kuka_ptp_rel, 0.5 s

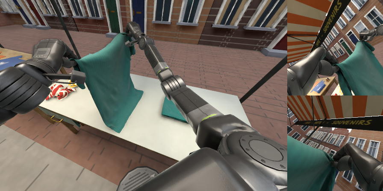R joints 72 16 -19 47 44 -13 -17, 821 -256 1311, 91 11 -41, 40 5 91, 0, tips 15 38 125, 21 50 126, 4 47 126, -12 47 122, -28 49 110. L joints 81 37 -60 129 16 -78 66, 503 60 1312, 76 -20 -61, -59 16 -79, 0, tips 14 -38 125, 22 -51 126, 3 -50 125, -12 -47 122, -28 -49 109. Torso joints 381. Base. Head -25 45. Camera 72 -31 1476, 64 -30 -71, -42 -91 0

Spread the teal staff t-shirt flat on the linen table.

R: PTP_REL {A1 0.58, A2 -0.31, A3 -0.79, A4 -1.34, A5 0.75, A6 0.68, A7 -0.48}
R: GRIP(0.4)
L: PTP_REL {A1 -0.34, A2 0.40, A3 0.06, A4 -0.58, A5 0.07, A6 0.98, A7 -0.09}
SET_base({forward -0.7, left -0.6, turn_left 0.01})
